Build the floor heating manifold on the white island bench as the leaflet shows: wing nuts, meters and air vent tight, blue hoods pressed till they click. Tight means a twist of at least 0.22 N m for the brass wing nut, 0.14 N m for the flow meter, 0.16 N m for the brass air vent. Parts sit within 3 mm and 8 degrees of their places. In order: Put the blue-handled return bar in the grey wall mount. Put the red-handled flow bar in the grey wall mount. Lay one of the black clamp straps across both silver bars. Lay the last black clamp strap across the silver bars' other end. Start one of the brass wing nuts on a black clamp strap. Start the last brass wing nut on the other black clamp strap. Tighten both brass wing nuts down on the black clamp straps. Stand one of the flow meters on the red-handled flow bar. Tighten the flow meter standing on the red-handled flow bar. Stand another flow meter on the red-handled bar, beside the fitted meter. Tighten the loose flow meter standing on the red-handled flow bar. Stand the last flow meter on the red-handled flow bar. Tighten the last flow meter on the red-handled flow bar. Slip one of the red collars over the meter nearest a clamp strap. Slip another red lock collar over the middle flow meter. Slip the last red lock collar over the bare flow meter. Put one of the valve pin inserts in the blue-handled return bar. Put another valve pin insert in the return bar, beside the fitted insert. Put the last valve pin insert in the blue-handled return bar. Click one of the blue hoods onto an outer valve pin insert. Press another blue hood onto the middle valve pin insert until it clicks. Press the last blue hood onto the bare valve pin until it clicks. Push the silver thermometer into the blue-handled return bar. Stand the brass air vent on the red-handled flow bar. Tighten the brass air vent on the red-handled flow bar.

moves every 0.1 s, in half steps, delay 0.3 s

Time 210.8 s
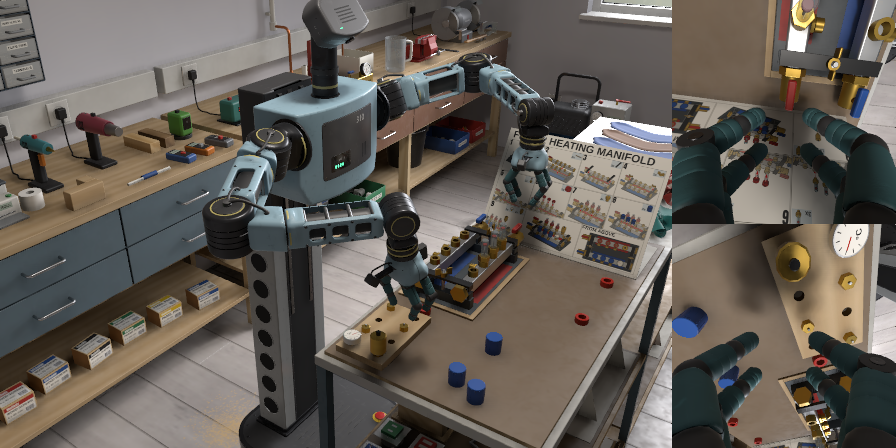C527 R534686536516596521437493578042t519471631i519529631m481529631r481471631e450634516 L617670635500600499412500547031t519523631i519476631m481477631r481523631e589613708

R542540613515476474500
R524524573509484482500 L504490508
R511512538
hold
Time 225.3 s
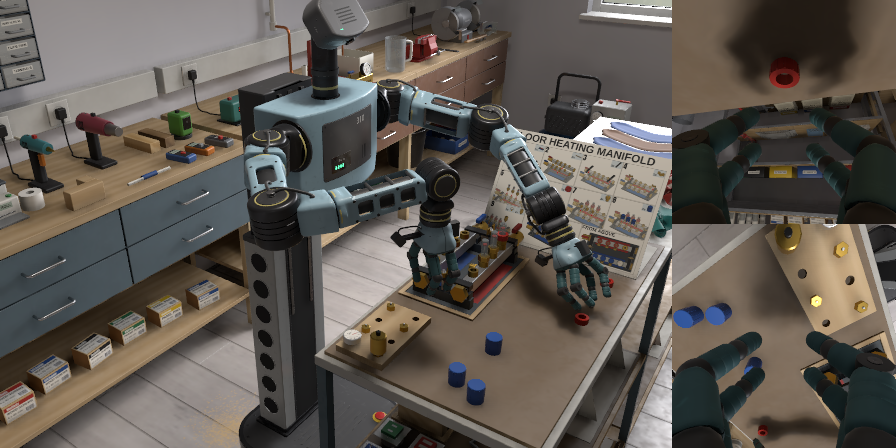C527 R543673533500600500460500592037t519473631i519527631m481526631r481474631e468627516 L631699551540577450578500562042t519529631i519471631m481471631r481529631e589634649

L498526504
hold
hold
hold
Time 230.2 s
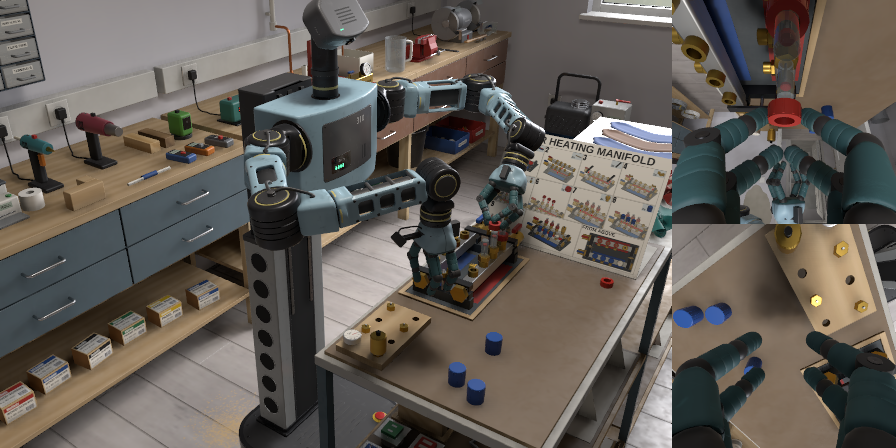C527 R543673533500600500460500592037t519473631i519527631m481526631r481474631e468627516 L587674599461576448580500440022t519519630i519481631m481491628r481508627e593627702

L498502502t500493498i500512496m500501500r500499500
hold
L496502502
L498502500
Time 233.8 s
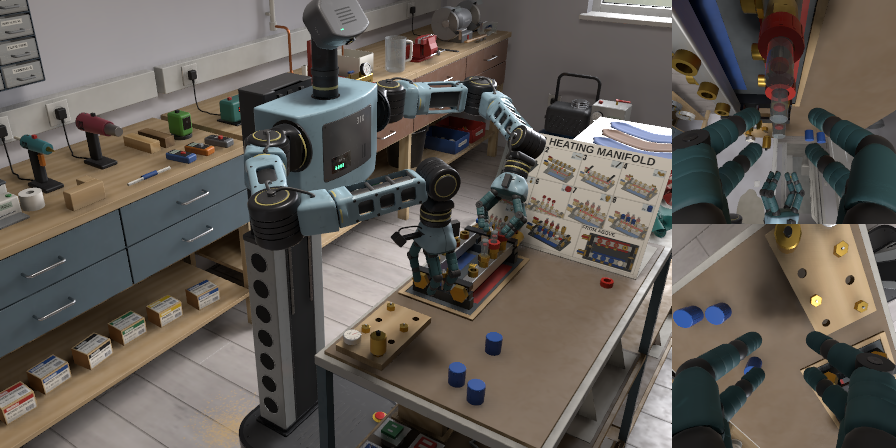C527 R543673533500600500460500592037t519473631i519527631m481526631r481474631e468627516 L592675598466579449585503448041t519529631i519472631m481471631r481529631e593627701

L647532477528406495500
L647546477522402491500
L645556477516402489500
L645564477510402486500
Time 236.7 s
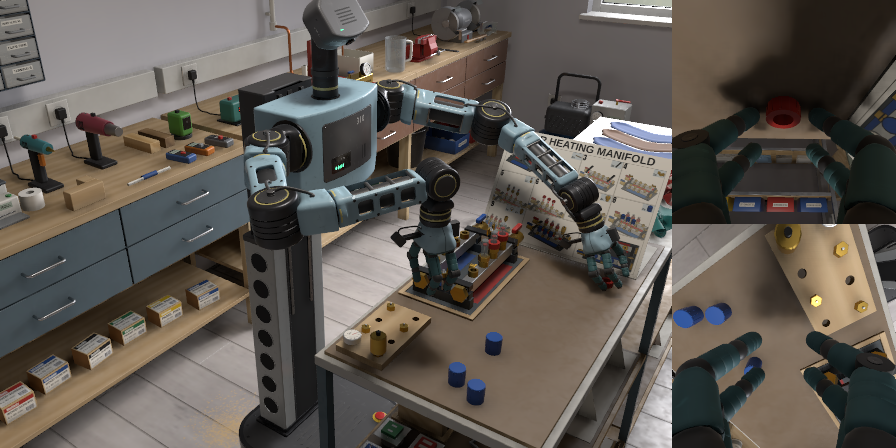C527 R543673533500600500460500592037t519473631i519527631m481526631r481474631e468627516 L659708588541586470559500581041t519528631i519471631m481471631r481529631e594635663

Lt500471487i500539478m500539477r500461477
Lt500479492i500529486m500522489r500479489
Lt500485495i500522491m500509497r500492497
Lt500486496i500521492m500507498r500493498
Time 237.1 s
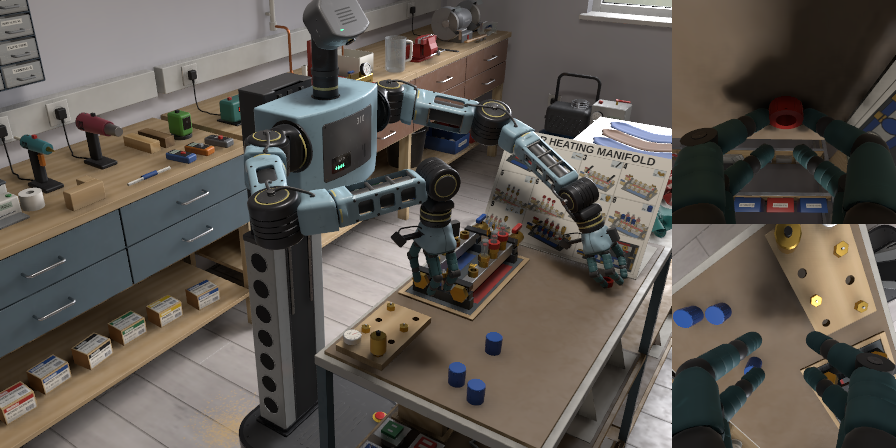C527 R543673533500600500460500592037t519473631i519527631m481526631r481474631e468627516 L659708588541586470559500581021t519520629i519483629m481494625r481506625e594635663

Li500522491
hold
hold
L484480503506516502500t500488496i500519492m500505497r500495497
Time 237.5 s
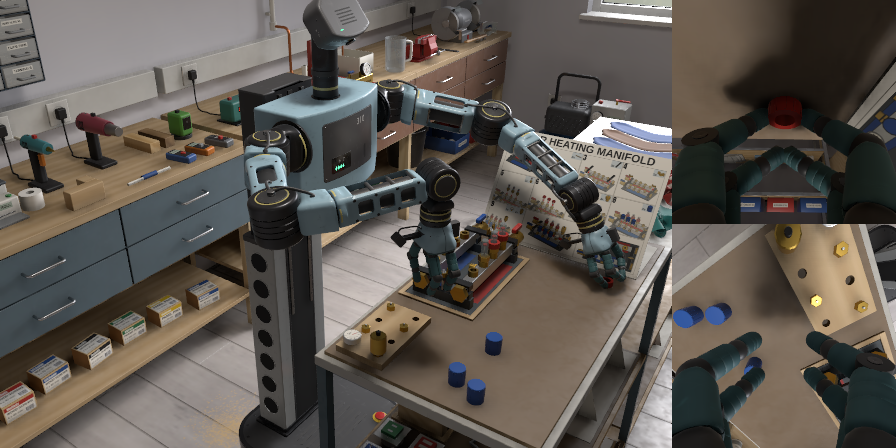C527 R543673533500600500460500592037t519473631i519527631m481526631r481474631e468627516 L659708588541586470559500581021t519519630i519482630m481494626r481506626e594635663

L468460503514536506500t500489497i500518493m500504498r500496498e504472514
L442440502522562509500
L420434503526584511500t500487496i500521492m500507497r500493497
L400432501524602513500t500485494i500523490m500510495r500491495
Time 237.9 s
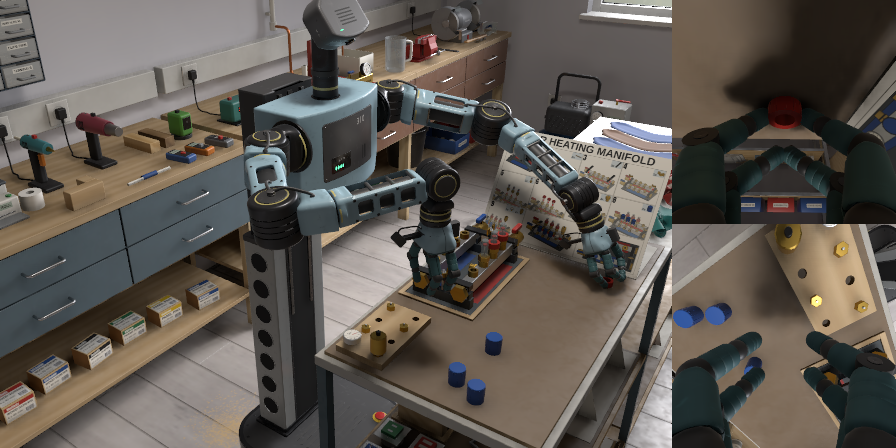C527 R543673533500600500460500592037t519473631i519527631m481526631r481474631e468627516 L658707588539587470562499578021t519519630i519482630m481494626r481506626e595634665

L386434504520612515500t500483493i500525488m500512493r500489493
L376434504513616516500t500482493i500527487m500513493r500487493
L366436502507618516500t500482492i500528486m500514492r500486492
L354436503499618516500
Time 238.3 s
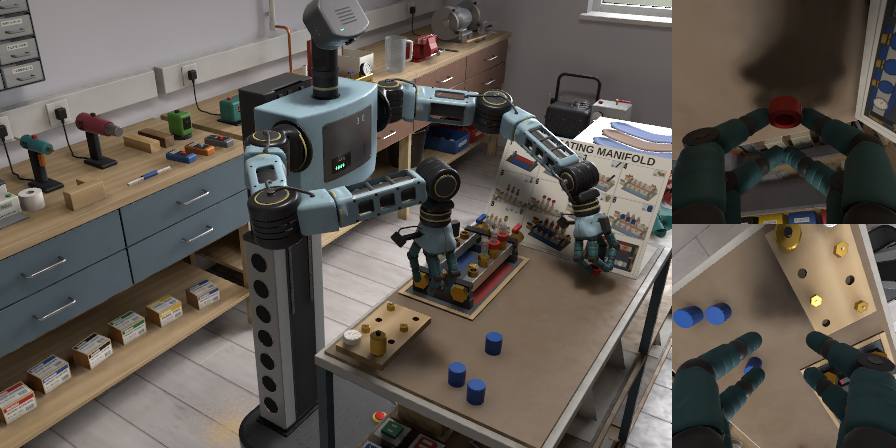C527 R543673533500600500460500592037t519473631i519527631m481526631r481474631e468627516 L646698588521593469590495544021t519519630i519482630m481494626r481506626e596628670

L344438503491616516500t500482493m500513493r500487493
L336440505485608517500
L332444505480598515500i500529485m500514492r500486492
L330446505478584513500t500481493
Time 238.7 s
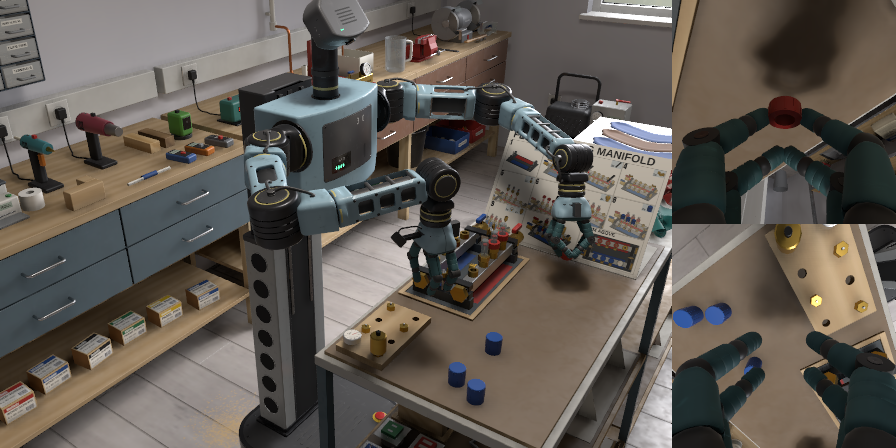C527 R543673533500600500460500592037t519473631i519527631m481526631r481474631e468627516 L624688588493594468598501483021t519519630i519482630m481495626r481505626e597626676

L332452505478572513500e501498518
L350460503482552511500
L376470504488536508500
L418480503t500482493i500528486m500513493r500487493
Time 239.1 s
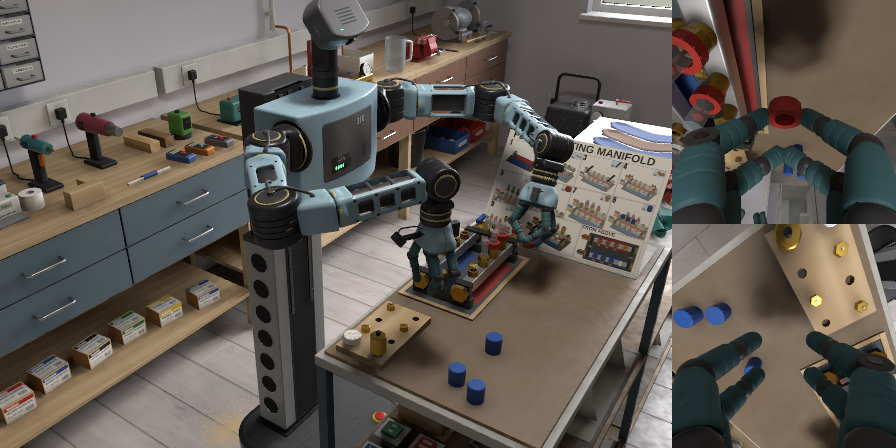C527 R543673533500600500460500592037t519473631i519527631m481526631r481474631e468627516 L598679588470590468577502436021t519519630i519482630m481495626r481506626e597626681

L454490503
L480496503498504502500
hold
Lt500483493i500527487m500512493r500488493
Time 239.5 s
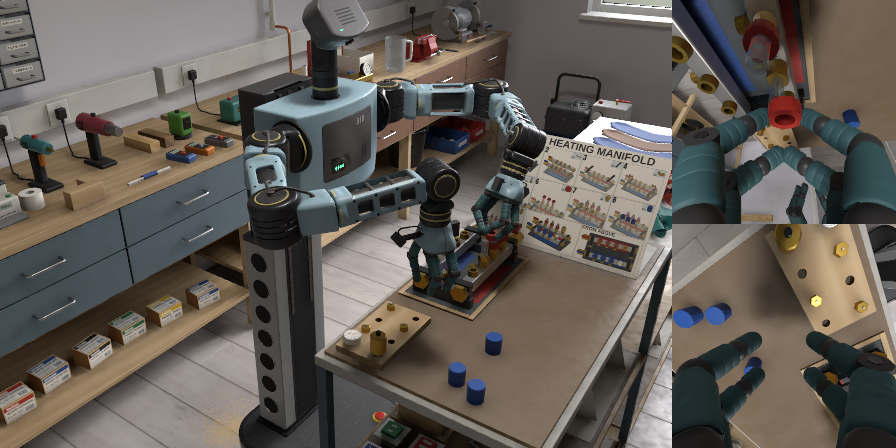C527 R543673533500600500460500592037t519473631i519527631m481526631r481474631e468627516 L580675588461587469563500422021t519519630i519482630m481495626r481506626e597625682

hold
L500502502
L500508502500500502500
L502510502
L502508500
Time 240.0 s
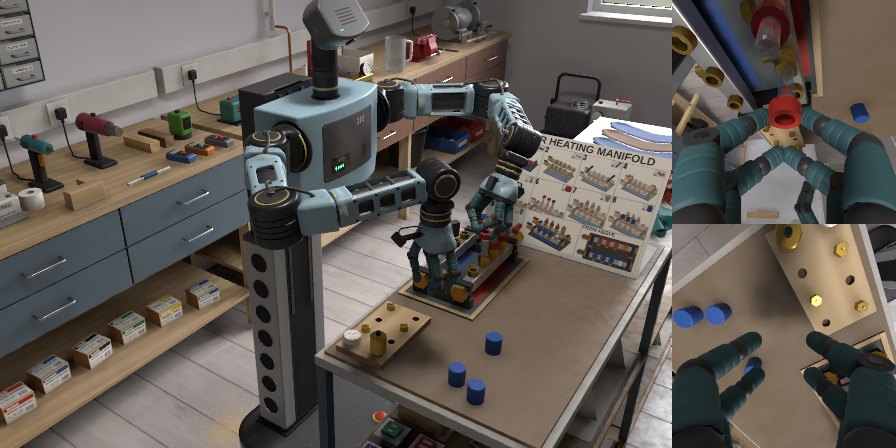C527 R543673533500600500460500592037t519473631i519527631m481526631r481474631e468627516 L578674588460586469562500421021t519519630i519482630m481495626r481506626e597625682

L500504500
L498502502
L496502504
L496502504
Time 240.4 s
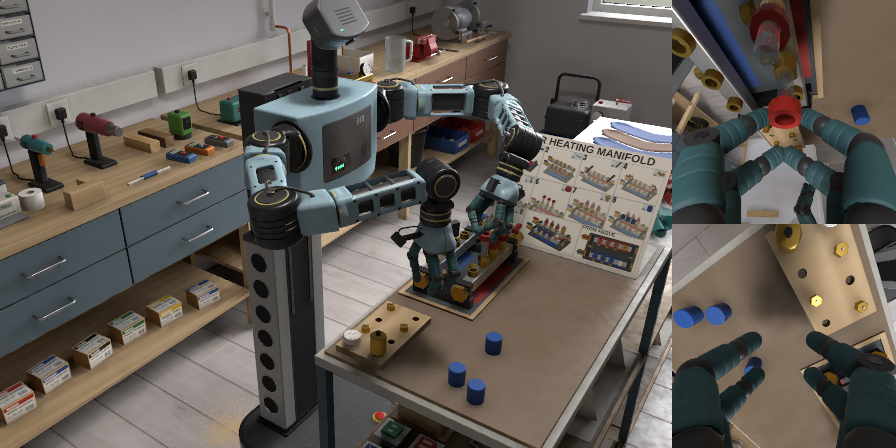C527 R543673533500600500460500592037t519473631i519527631m481526631r481474631e468627516 L579676588459586469562501421021t519519630i519482630m481495626r481506626e597626682

L496502502
L498502500
hold
L500504500
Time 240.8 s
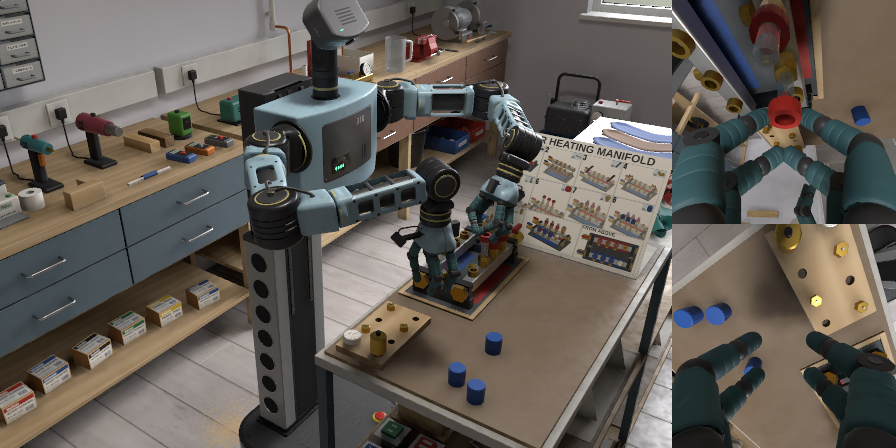C527 R543673533500600500460500592037t519473631i519527631m481526631r481474631e468627516 L578676589459586469562501421021t519519630i519482630m481495626r481506626e597626682

hold
L498502502
hold
hold
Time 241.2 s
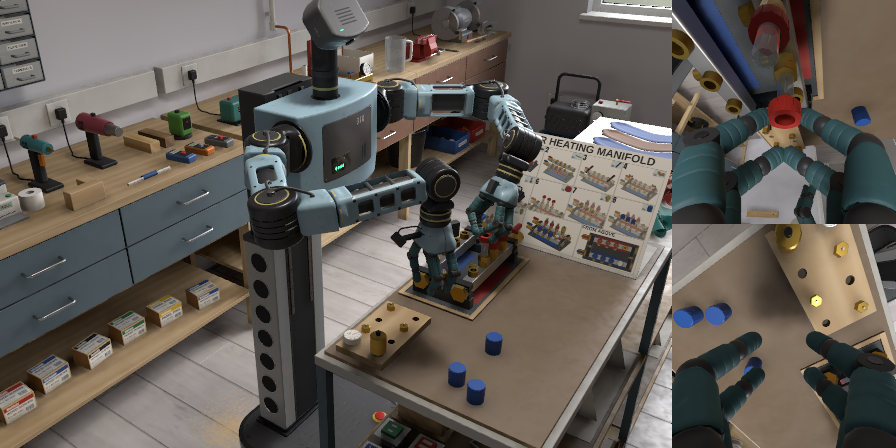C527 R543673533500600500460500592037t519473631i519527631m481526631r481474631e468627516 L578677588459586469562501421021t519519630i519482630m481495626r481506626e597626682

hold
L498520502
L500540502
L500554502
L500554502t500487496i500522491m500510495r500490495
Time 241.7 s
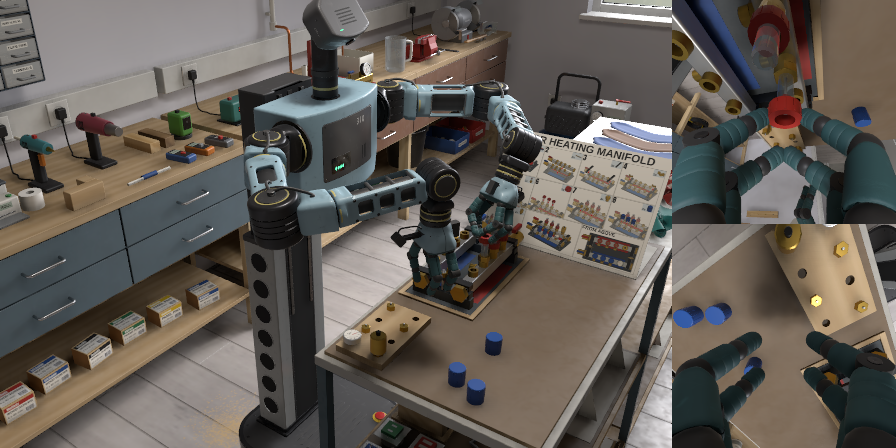C527 R543673533500600500460500592037t519473631i519527631m481526631r481474631e468627516 L578677588459586469562501421021t519519630i519482630m481495626r481506626e597627682

L498538502t500495499i500508498m500503499r500497499
Lt500501500i500499500m500499500r500501500
Lt500503500i500497500m500497500r500503500
Lt500505500i500495500m500495500r500505500
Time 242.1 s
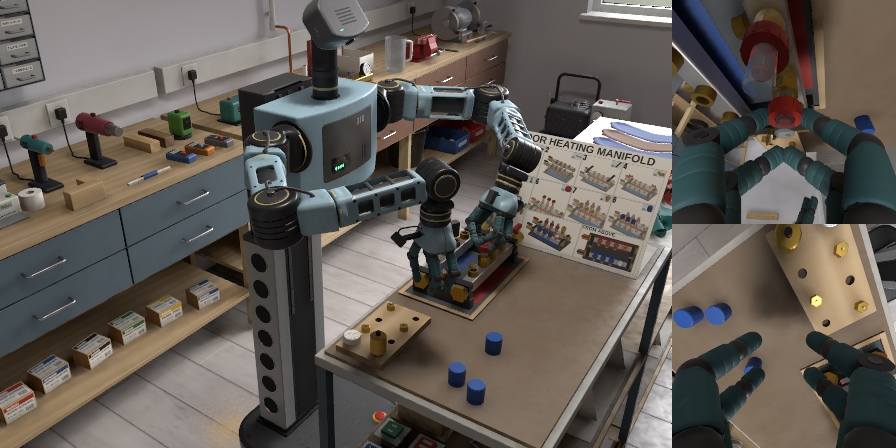C527 R543673533500600500460500592037t519473631i519527631m481526631r481474631e468627516 L579685588459586469562501421021t519519630i519482630m481494626r481506626e597630682

Lt500507500i500493500m500487503r500513503
Lm500485504r500515504
Lt500502501i500497501m500486504r500514504
Lm500491502r500509502
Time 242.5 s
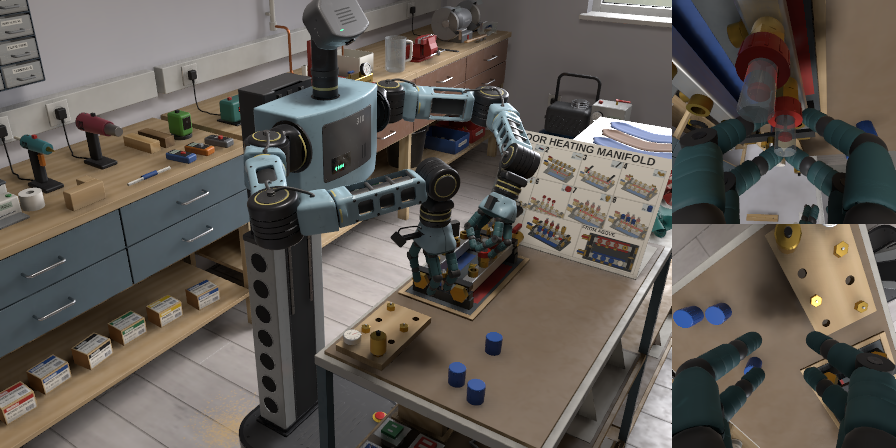C527 R543673533500600500460500592037t519473631i519527631m481526631r481474631e468627516 L578687589459586469562501421029t519523630i519478630m481491626r481509626e596630682

Lm500494501r500505501
Lr500503501
hold
hold
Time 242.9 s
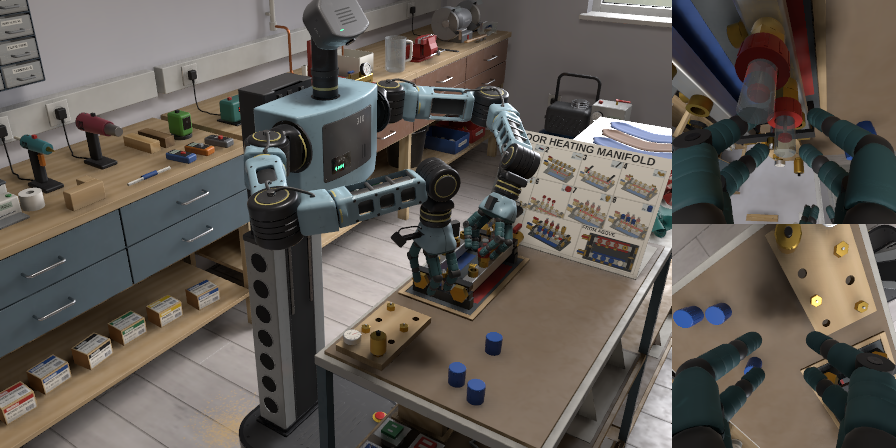C527 R543673533500600500460500592037t519473631i519527631m481526631r481474631e468627516 L578687589459586469562501421037t519527631i519474631m481476630r481524630e596630682

R488526514502500496500t500505500i500495500m500496500r500504500 L515480518508500492500r500501500
R479554529504500492500 L531456537515500482500i500499500
R465590547506500486500r500504500 L556426562525500467500
R458608557507500482500t500503499i500494498m500495499r500505499 L571404582531500457500
R458606557507500482500t500509497i500486495m500487496r500513496 L583390595536500451500
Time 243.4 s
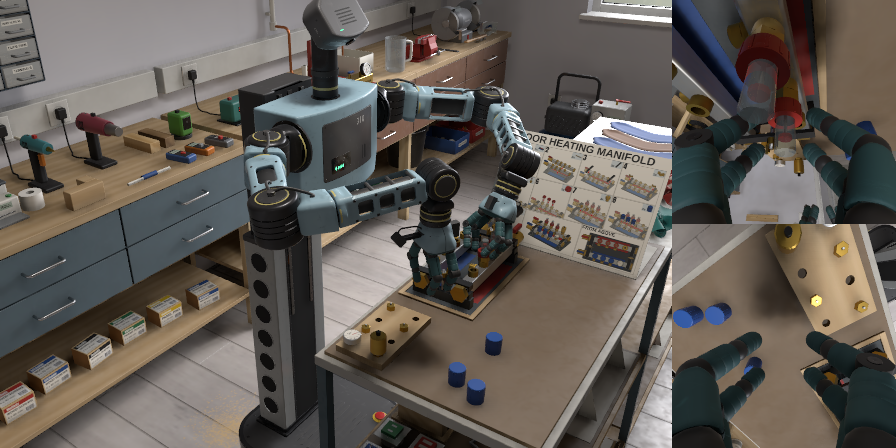C527 R542675534501600500460500592034t519476631i519525631m481525631r481475631e467628516 L580686590461587471562501421037t519527631i519474631m481474631r481526631e597628683

R464590549508500486500t500500501i500499500m500499500r500501500 L585388597538500451500
R475558533t500498501i500503501m500502501r500498501 L575402586535500457500e490436514
L560422566527500467500
R494510506502500498500 L537450543519500479500
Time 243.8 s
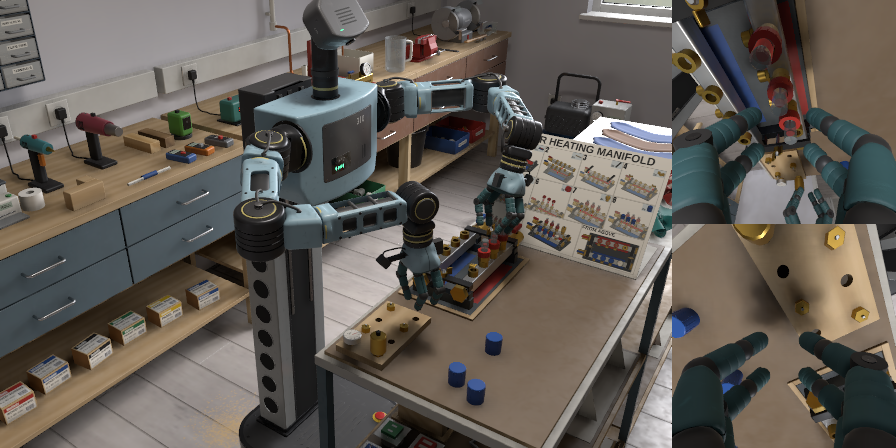C527 R537691542510599503460501592017t519483629i519516629m481517629r481483629e458635516 L591671602482597485562499422037t519527631i519473631m481474631r481527631e596618688

R498502502
hold
hold
hold
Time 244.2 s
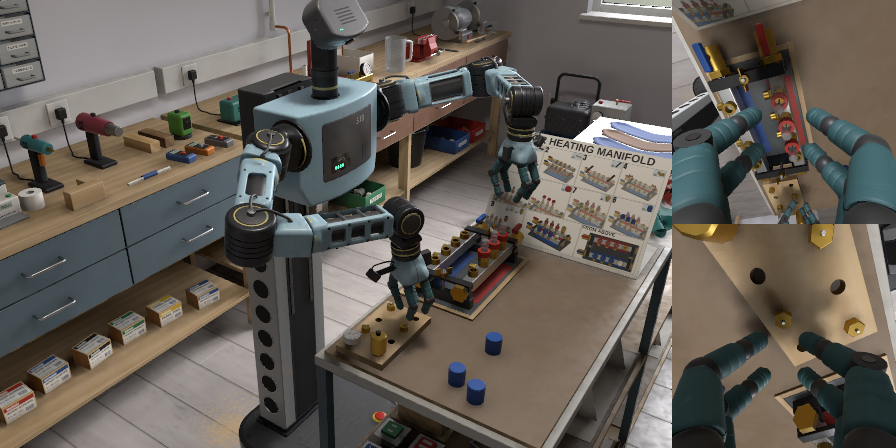C527 R535696545513599505460500592026t519479631i519521631m481521631r481479631e456636516 L601660612499600498562499422037t519527631i519473631m481474631r481527631e595612689

R498518500
R498538500
R498552500
R498550500
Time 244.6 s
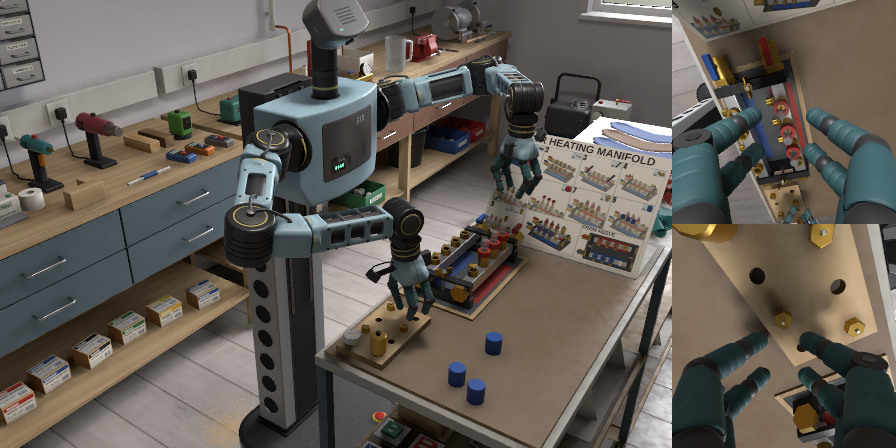C527 R535696545513599506460500592027t519479631i519521631m481521631r481479631e456636516 L601659613500600500562500422037t519527631i519473631m481474631r481527631e595611689

R498536500
R498522502
hold
hold
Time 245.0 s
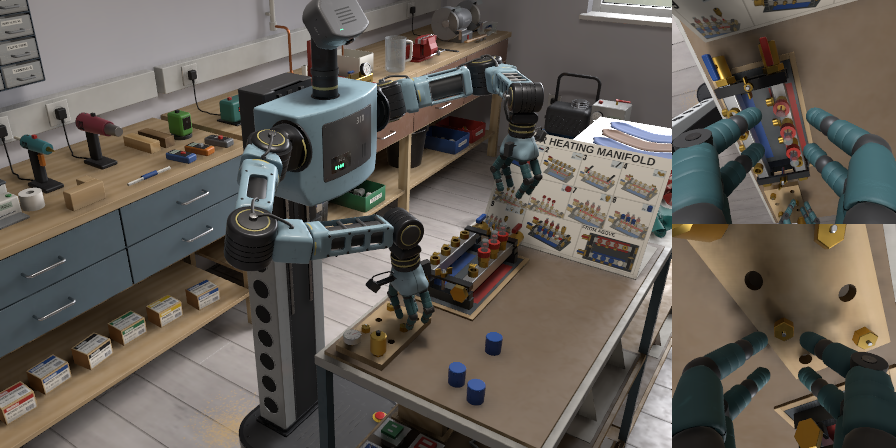C527 R535704545513599506460500592027t519478631i519521631m481521631r481479631e456639517 L602659613500600500562500422037t519527631i519473631m481474631r481527631e595611689

hold
R498500500t500505500i500496500m500496500r500504500
hold
Rt500505500i500496500r500504500
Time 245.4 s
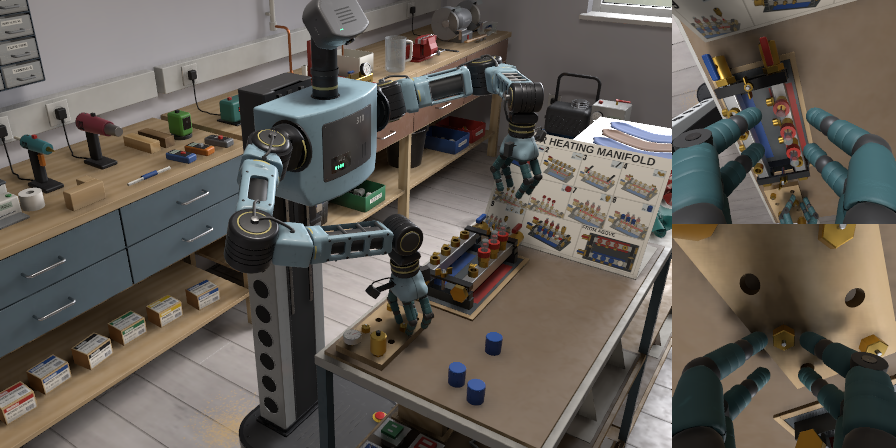C527 R535706545513599505460500592027t519478631i519521631m481521631r481479631e456639517 L601659613500600500562500422037t519527631i519473631m481474631r481527631e595611689

Rt500505500i500496500m500496500r500504500
Rt500502500i500498500m500498500r500501500
R498500502t500507498i500489497m500490497r500510497
Rt500515493i500477490m500478490r500522490
Rt500521489i500469483m500471484r500530483
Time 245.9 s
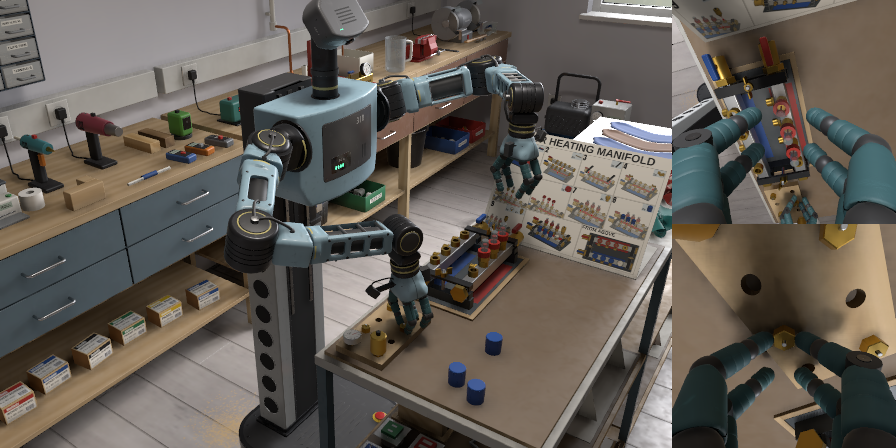C527 R534706544513599505460500592017t519484631i519517631m481516631r481484631e456639517 L601659613500600500562500422037t519527631i519473631m481474631r481527631e595611689

Rt500518491i500474485m500480488r500520488
Rt500513495i500480490m500490495r500510495
Rt500506498i500489496m500499500r500501500
Rt500504499i500492497m500502501r500499501
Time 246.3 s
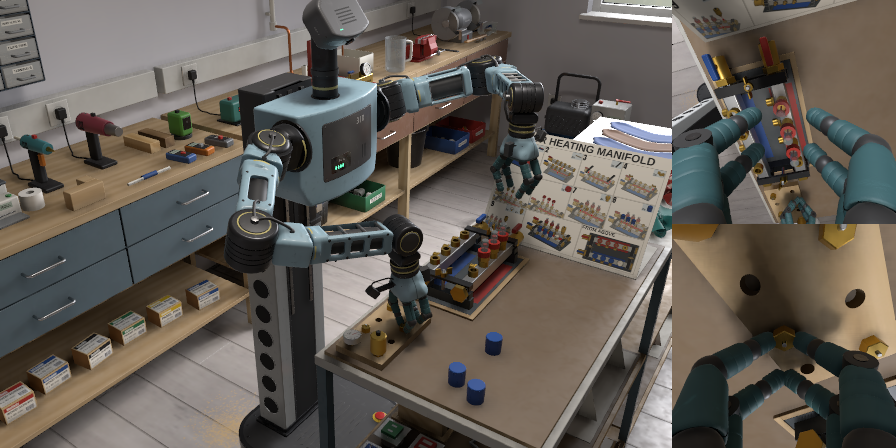C527 R534706544513599506460500592012t519487630i519515630m481505627r481495627e456639517 L601659613500600500562500422037t519527631i519473631m481474631r481527631e595611689

Rt500505499r500499501
hold
Rm500500501
Rt500505499i500493498m500501501r500499501
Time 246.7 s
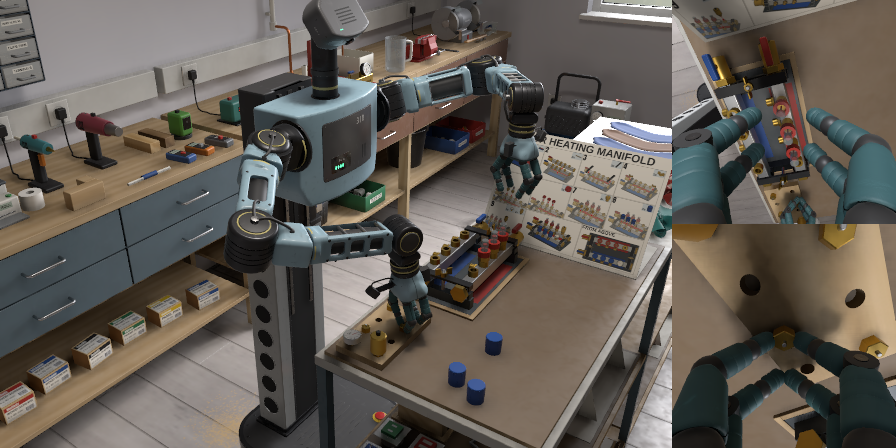C527 R534706544513599506460500592014t519485630i519515631m481508628r481493628e456639517 L601659613500600500562500422037t519527631i519473631m481474631r481527631e595611689

hold
R498482502t500504499m500501501r500498501
R498448502i500494498m500502501e500478496
R509416520t500503499m500503501r500498501e514468494
R524398549i500495498
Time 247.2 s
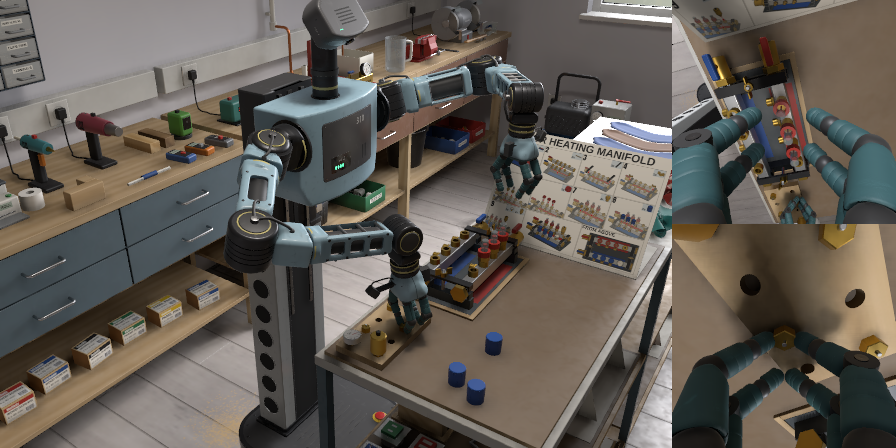C527 R534705545513599506460500592014t519485631i519516631m481509629r481492629e456639517 L601659613500600500562500422037t519527631i519473631m481474631r481527631e595611689

R541406587
R556426618r500499500
R566452638i500494498m500499500
R571470648t500504499i500493498r500501499
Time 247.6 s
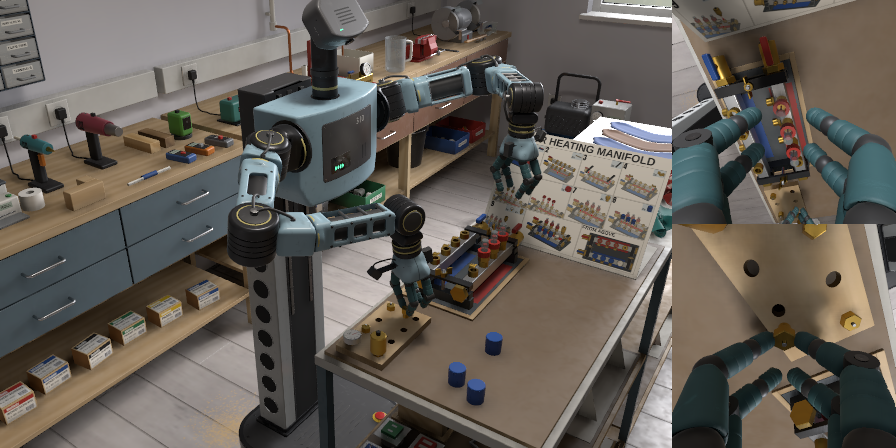C527 R537692550513599505460500592015t519485631i519516631m481511630r481490630e461634516 L601659613500600500562500422037t519527631i519473631m481474631r481527631e595611689

R573484652t500505498i500491497m500497499r500503499
R571492652
R571498654r500502499e639504582
R571500654e629498592
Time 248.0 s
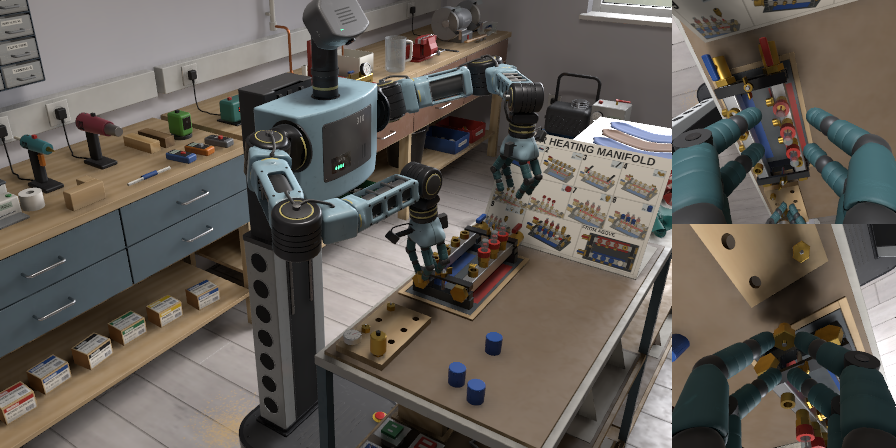C527 R549685572512599505460500592014t519485631i519516631m481510630r481491629e483635521 L602659613500600500562500422037t519527631i519473631m481474631r481527631e595611689

R567502642e611500595
R556504622
R539504589t500505498i500491497m500499499
R522502551502500496500t500506498i500490497m500498499r500501500
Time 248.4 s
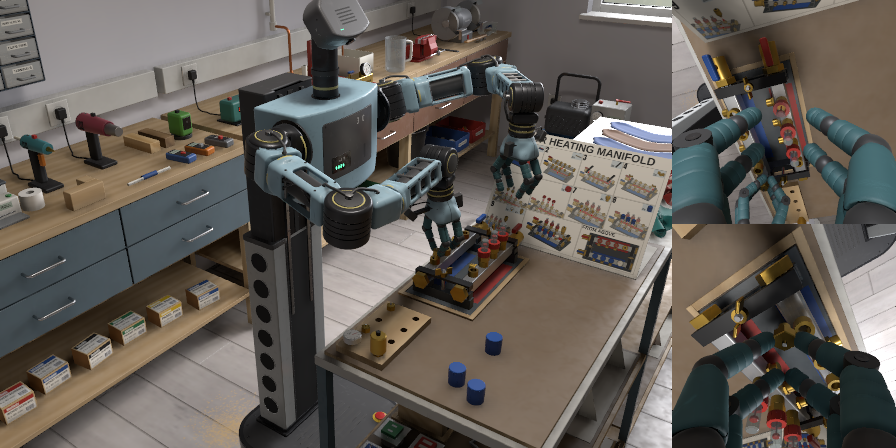C527 R560685596512599505460500592014t519486631i519516631m481509629r481493628e505635535 L602659613500600500562500422037t519527631i519473631m481474631r481527631e595611689

hold
Rm500499500 L496498498
Rt500503499i500494498m500503501r500497501
Ri500495498
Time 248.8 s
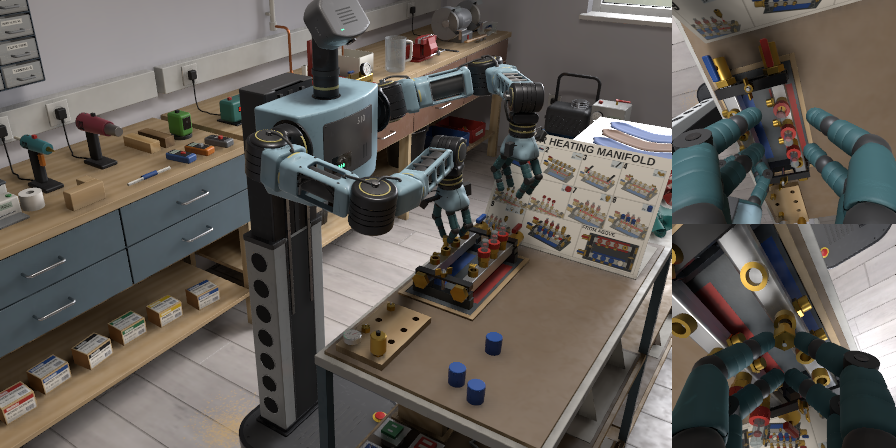C527 R566686607513599505460500592014t519486631i519515631m481508628r481493628e512636543 L602659613500600500562500422037t519527631i519473631m481474631r481527631e595611689

R498500500
hold
R496500498i500494498
R496500496i500493498
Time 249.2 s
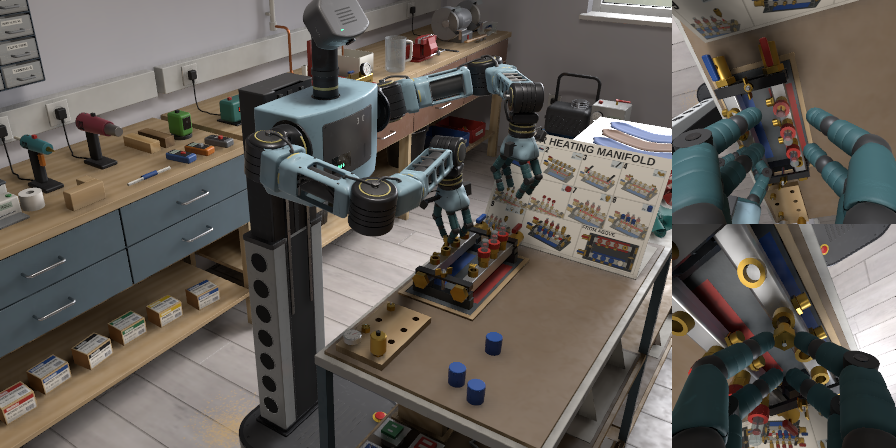C527 R566686607513599506460500592015t519485631i519516631m481510629r481491629e512636543 L602659613500600500562500422037t519527631i519473631m481474631r481527631e595612689

hold
Rm500499500r500501500
Rt500504499
hold
